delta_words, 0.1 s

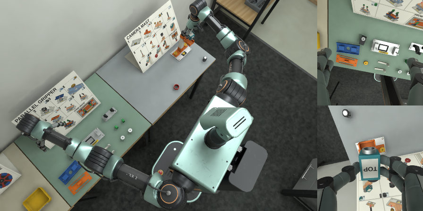R 236 1179 899, -1 100 3, -80 1 -60, 28, tips 0 -23 144, 12 22 146, -12 22 146. L -490 1127 232, 0 100 0, 54 0 84, 126, tips 0 75 145, 12 -74 147, -12 -74 147. Base. Camera 1434, 3 94 33, 100 -3 0

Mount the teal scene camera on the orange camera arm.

R right 5 down 10 away 3 tipnear 2 ccw 10 close 15t500526487i500476491m500476491 L right 0 B500500500
